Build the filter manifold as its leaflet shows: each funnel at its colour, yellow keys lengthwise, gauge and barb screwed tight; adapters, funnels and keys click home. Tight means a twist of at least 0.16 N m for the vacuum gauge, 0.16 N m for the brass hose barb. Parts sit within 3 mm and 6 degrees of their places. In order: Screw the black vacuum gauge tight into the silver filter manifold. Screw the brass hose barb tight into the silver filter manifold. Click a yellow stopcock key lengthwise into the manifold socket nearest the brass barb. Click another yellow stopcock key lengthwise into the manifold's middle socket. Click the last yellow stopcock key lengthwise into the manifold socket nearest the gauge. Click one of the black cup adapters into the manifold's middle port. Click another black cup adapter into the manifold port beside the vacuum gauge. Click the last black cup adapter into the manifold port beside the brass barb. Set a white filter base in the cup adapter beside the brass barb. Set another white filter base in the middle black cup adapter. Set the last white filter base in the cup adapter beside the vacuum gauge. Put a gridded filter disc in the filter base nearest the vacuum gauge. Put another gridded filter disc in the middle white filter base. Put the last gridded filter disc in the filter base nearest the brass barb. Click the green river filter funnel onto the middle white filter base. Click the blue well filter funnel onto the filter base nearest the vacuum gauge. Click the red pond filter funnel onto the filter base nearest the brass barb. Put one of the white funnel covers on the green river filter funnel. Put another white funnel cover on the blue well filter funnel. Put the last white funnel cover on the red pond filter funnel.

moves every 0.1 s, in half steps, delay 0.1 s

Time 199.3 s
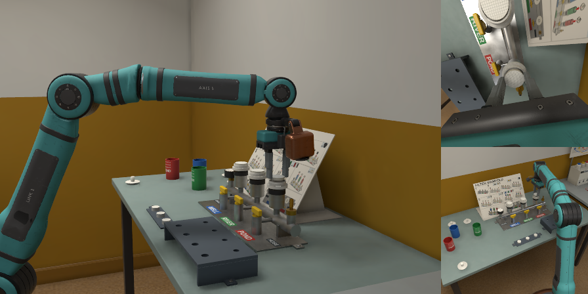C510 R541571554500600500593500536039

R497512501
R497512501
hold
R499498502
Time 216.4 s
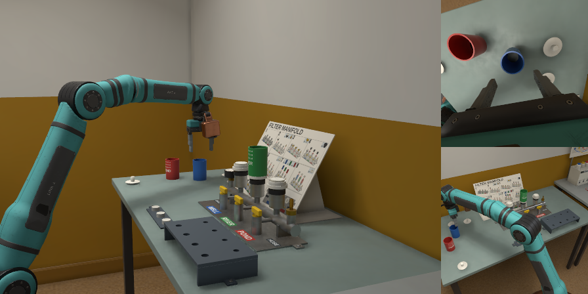C510 R480581713501600500593500536078

hold
hold
hold
hold
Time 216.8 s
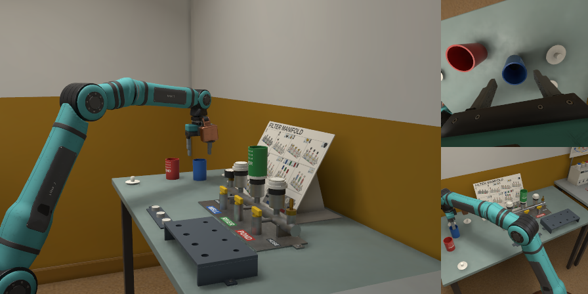C510 R479584715500600500593500536078

hold
hold
R499496497
R500496496
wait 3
R499516497
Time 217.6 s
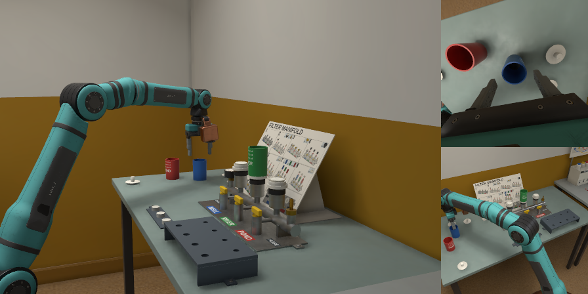C510 R479584715500600500593500536078

R499538497
R499556497
R498556499
R498546499
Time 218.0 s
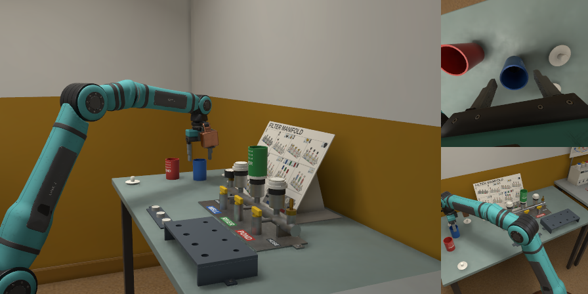C510 R479592715500600500593500536078

R496534498
R497518496
R497506496
R499498497500500500500
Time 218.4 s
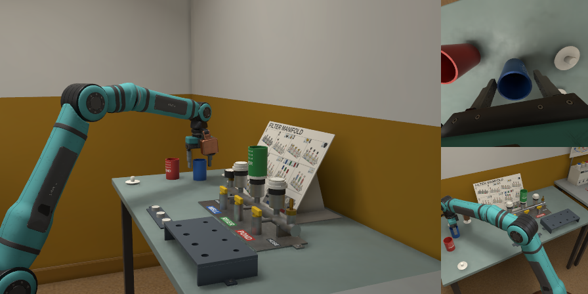C510 R479597715500600500593500536078

hold
hold
R498496499500500500473
hold
hold
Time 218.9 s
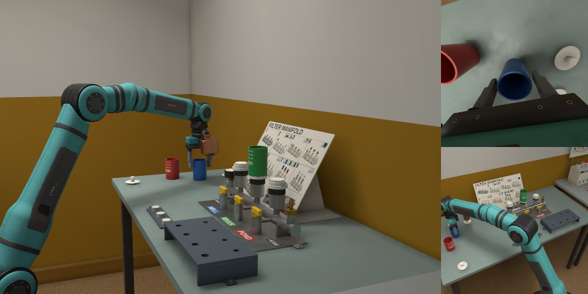C510 R479597715500600500593500536058

hold
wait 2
R502470492500500500490
R506442481
R515424451
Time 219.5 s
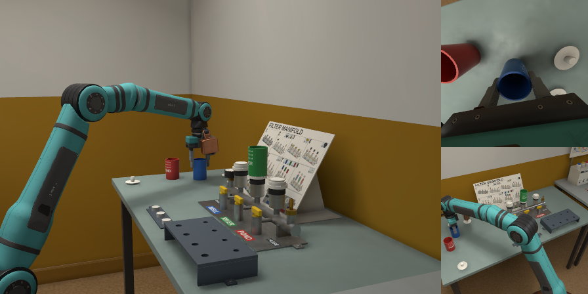C510 R480593714500600500593500536057

R524428422
R535440398
R542446386
R544450378
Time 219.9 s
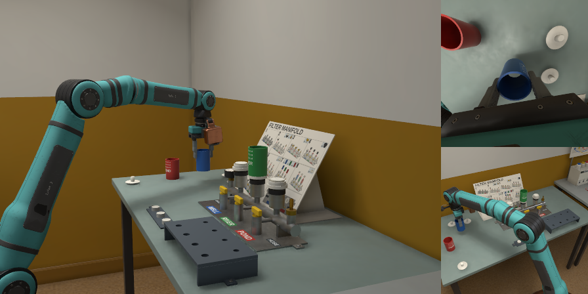C510 R485582699500600500593500536057

R545450376
R543450375
R544450378
R544452378
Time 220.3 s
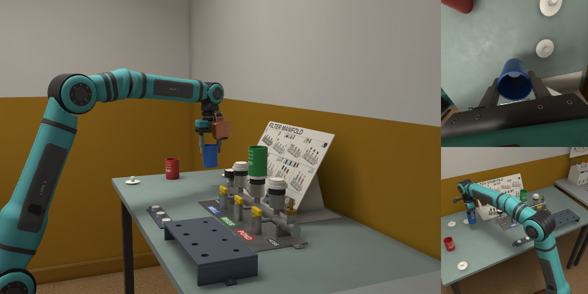C510 R493574678500600500593500536057

R544452378
R543452375
R543450375
R543450375
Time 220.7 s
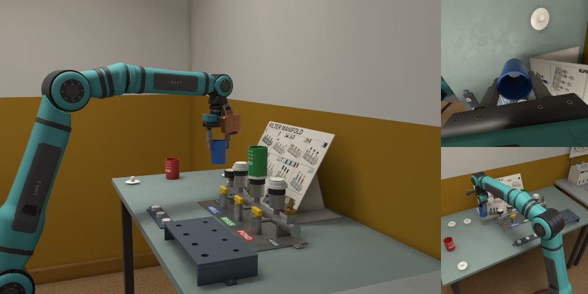C510 R501566656500600500593500536057

R544450378
R544452378
R545450376
R544452378
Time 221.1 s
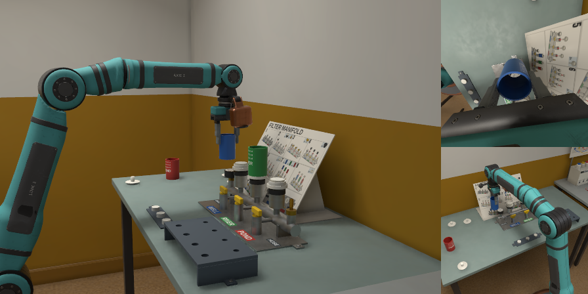C510 R509558635500600500593500536057

R543454380
R538468393
R531486410
R522512439
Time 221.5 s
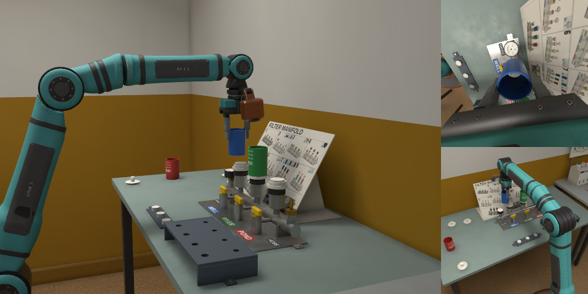C510 R517552616500600501593500536057

R511530463
R504528484
hold
hold
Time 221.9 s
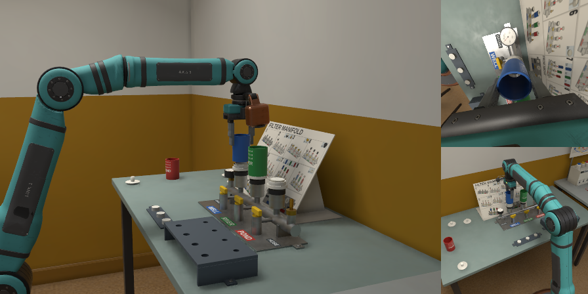C510 R518557611500600500593500536057

hold
hold
hold
hold
R497498501
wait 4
R498500499
R498504499
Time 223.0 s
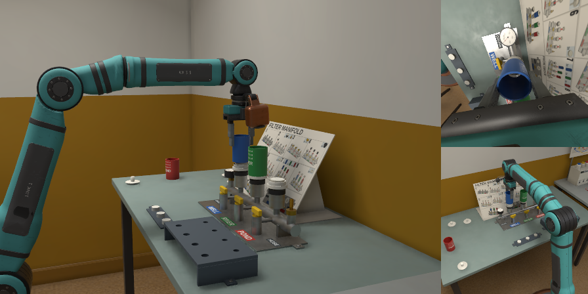C510 R518557612500600500593500536057

R498508499
R498510499
R498510499
R498510499
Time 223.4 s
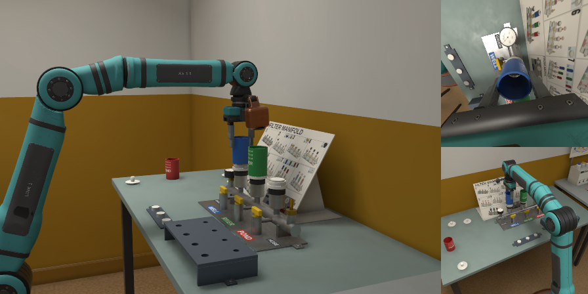C510 R518559612500600500593500536057

R498510499
R498512499
R498512499
R498512499
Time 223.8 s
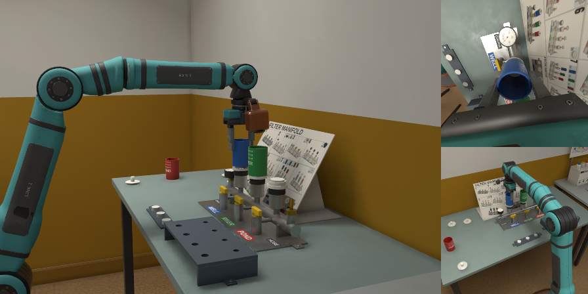C510 R518561612500600500593500536057

R498512499
R498516499
R498522499
R498526499
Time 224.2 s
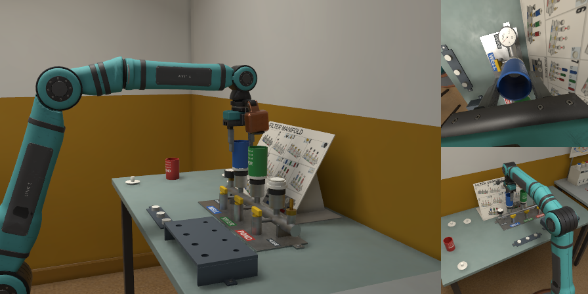C510 R518562612500600500593499536057

R498530499
R498532499
R500498500500500500500
hold
R498498499
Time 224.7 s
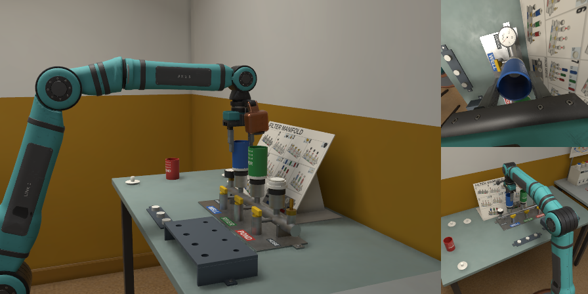C510 R518562612500600500593500536057

hold
hold
hold
R498498499500500500521
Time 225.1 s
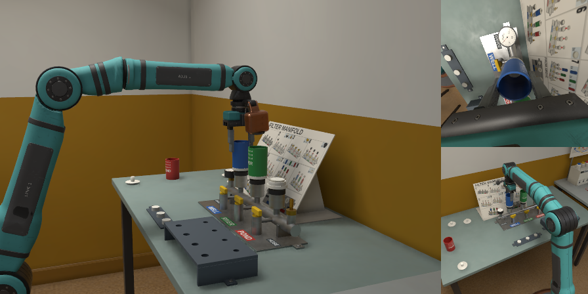C510 R518562612500600500593500536057

hold
hold
hold
hold
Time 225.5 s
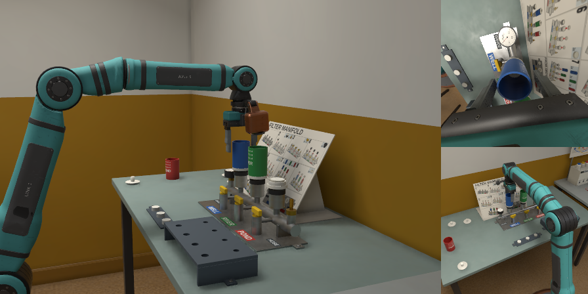C510 R518562612500600500593500536078

hold
R498468499
R498438499
R494414506
R487416516499500502500
